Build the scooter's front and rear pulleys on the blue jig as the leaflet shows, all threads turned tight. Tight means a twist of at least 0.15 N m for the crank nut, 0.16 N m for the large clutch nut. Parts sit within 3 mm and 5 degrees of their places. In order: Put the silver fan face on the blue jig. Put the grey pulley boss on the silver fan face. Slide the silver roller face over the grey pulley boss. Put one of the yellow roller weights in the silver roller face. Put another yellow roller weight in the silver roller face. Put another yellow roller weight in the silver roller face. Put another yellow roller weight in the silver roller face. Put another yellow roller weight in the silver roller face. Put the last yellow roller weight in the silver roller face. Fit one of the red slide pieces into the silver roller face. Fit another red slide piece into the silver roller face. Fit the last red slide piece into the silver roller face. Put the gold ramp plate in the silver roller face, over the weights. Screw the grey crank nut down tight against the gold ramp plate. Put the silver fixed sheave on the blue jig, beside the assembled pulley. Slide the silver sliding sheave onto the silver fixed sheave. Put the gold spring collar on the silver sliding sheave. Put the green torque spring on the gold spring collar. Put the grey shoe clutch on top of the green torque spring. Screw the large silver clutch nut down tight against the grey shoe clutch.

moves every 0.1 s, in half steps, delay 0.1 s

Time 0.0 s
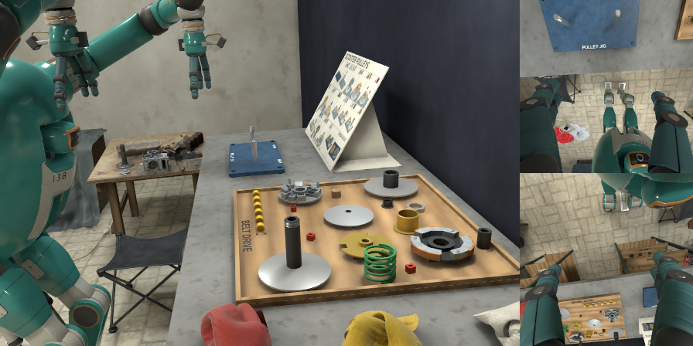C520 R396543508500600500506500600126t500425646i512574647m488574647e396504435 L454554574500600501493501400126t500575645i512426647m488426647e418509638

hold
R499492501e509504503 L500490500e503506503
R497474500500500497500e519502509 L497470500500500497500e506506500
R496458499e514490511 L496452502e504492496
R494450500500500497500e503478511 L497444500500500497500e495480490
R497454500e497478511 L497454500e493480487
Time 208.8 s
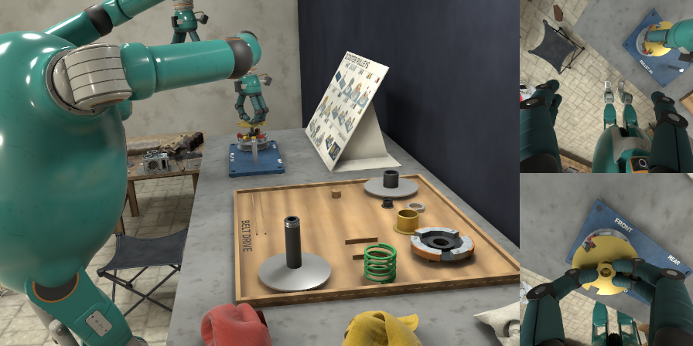C520 R486587603500600500563500423016t500481630i512515631m488514631e481531528 L443540617499600500565501424126t500575645i512426647m488426647e375507633

hold
R500500500499498501500
hold
R497498500500500500500
hold
hold
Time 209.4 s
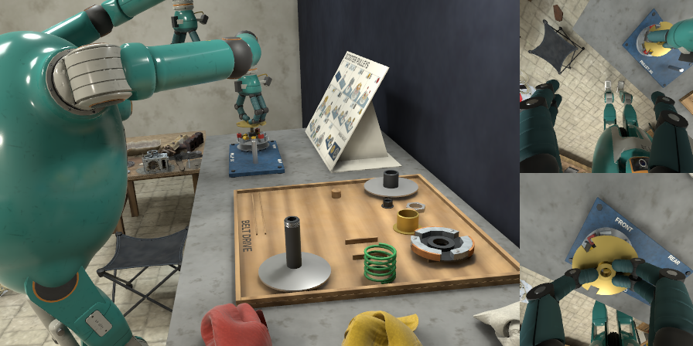C520 R486587603500600499564499423016t500481630i512515631m488514631e481531528 L443540617499600500565501424126t500575645i512426647m488426647e375507633

R501508501501500499500
R501514501
R501516499501500499500
R500512500
R500506500
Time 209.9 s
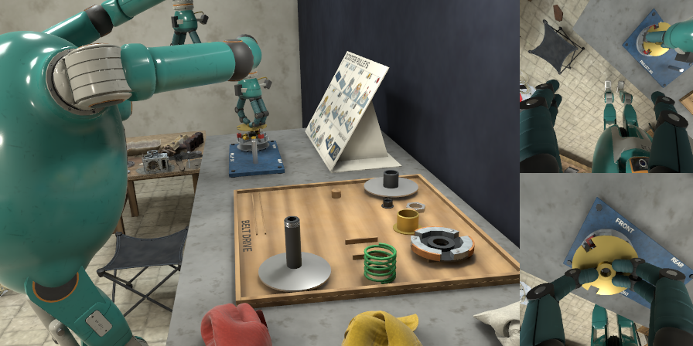C520 R486590603501600500564500423016t500481630i512515631m488514631e482532528 L443540617499600500565501424126t500575645i512426647m488426647e375507633

hold
R500500500
hold
R500502500t500506498
R501508499
R500516497
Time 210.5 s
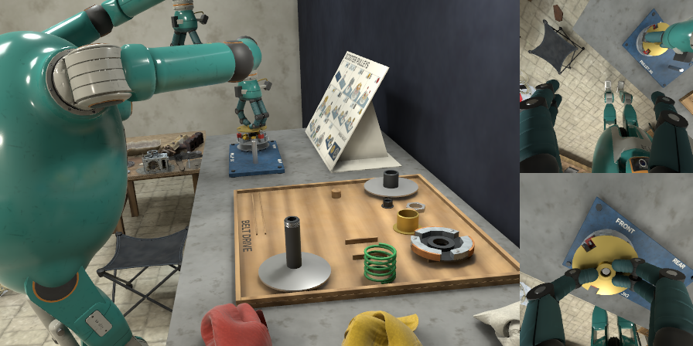C520 R486591603501600500564500423016t500481630i512515631m488514631e482533528 L443540617499600500565501424126t500575645i512426647m488426647e375507633

R500516497
R500514500
hold
hold
R500502500
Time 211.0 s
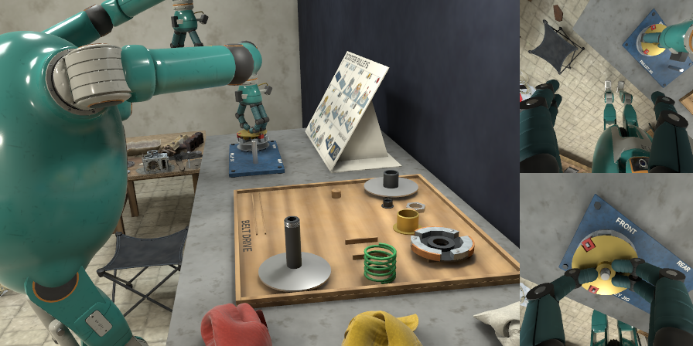C520 R486594603501600500564500423017t500480630i512515630m488514630e482534528 L443540617499600500565501424126t500575645i512426647m488426647e375507633

hold
R500502500499502499500
R500502500499506499500
R500502500500510500500
R500502500500512500500
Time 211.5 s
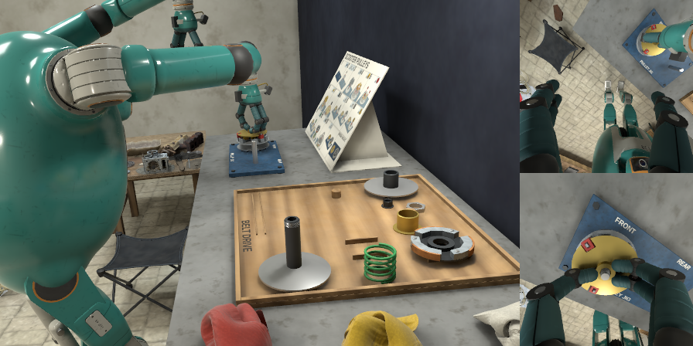C520 R486594603502600500561499421017t500480630i512515630m488514630e481534528 L443540617499600500565501424126t500575645i512426647m488426647e375507633

R500502500500514500500
hold
hold
R500502500500498500500
R500502500500494500500
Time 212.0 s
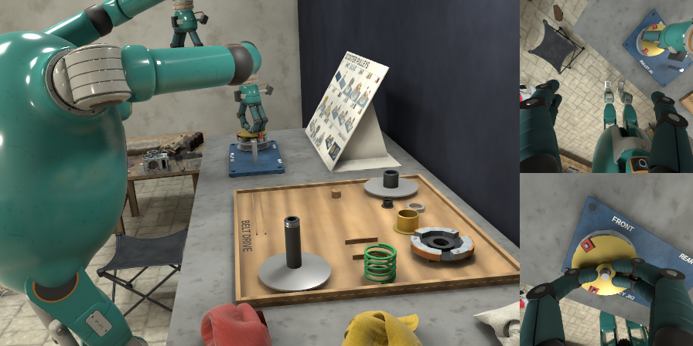C520 R486594603501600500556499417017t500480630i512515630m488514630e481534528 L443540617499600500565501424126t500575645i512426647m488426647e375507633

R500502500500494500500
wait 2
Rt500504499i500496498m500497499
R500500500t500499500i500499500m500499500
R500484500t500498500i500502500m500502500
R500466500t500497500i500503500m500503500
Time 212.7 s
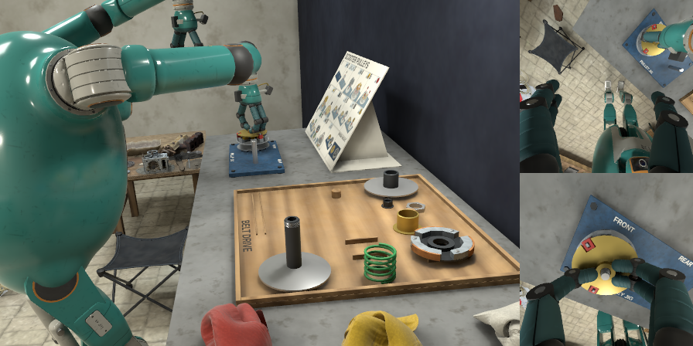C520 R486594603501600500558499419017t500480630i512515631m488514631e481534528 L443540617499600500565501424126t500575645i512426647m488426647e375507633

R500452500t500496500i500505500m500505500
R500452500t500493500i500510500m500511500
R500470500t500495500
R500490500
Rt500499499
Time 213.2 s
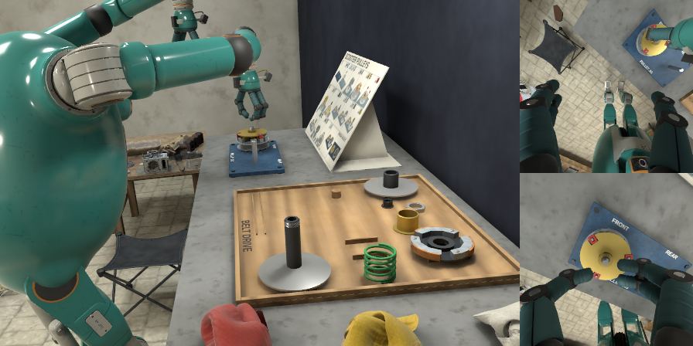C520 R486584603502600500558499419032t500473630i512523631m488523631e482529528 L443540617499600500565501424126t500575645i512426647m488426647e375507633

hold
hold
Rt500495506i500506506m500506506
Rt500481515i500521514m500520514
Rt500464517i500537516m500537516
Rt500464511i500540510m500540510
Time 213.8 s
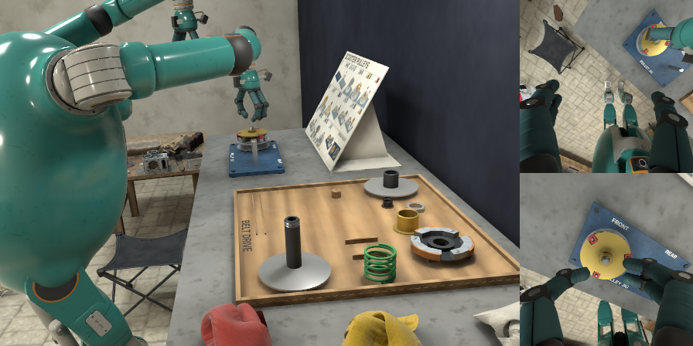C520 R486584603502600500558499419049t500466636i512533637m488533637e482529528 L443540617499600500565501424126t500575645i512426647m488426647e375507633

Rt500471502
Rt500484498i500514499m500514499
Ri500504499
hold
R500498497t500505500i500496500m500496500
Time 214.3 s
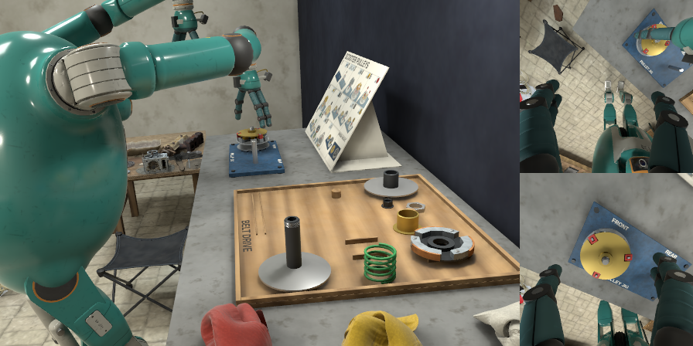C520 R486584603502600500558499419126t500425645i512574647m488574647e482529528 L443540617499600500565501424126t500575645i512426647m488426647e375507633

R507486487500498500500t500513500i500488500m500488500
R518476473500496500500i500488500
R534484447500494500500t500510499i500489499m500489499
R547500421500492500500t500507500i500490500m500489500
R555508409499490501500t500506500i500489500m500489500
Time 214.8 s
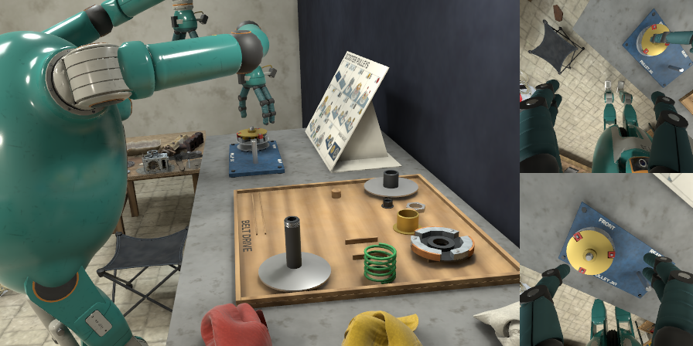C520 R491581594502600500561499421103t500439645i512559647m488560647e487527521 L443540617499600500565501424126t500575645i512426647m488426647e375507633

R557510408499488501500t500505500i500488500m500488500
R555512406499490501500t500506500i500489500m500489500
R554512408499490501500t500507500i500489500m500488500
R555510409500490500500t500508500i500488500m500488500
R558508409500490500500t500509500i500488500m500488500
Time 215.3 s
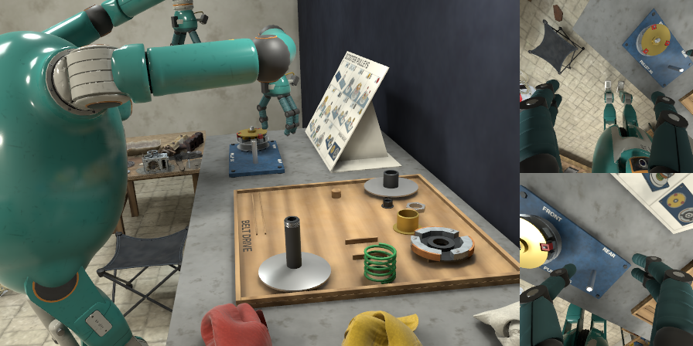C520 R507584568501600500569499428077t500448646i512543647m488543647e501529496 L443540617499600500565501424126t500575645i512426647m488426647e375507633

R558508409499490501500t500509500i500488500m500488500
R557508408499490501500t500509500i500488500m500488500
R555508409500490500500t500509500i500489500m500489500
R555506409500490500500t500512500i500494500m500495500
R557506408499488501500t500512500i500496500m500496500
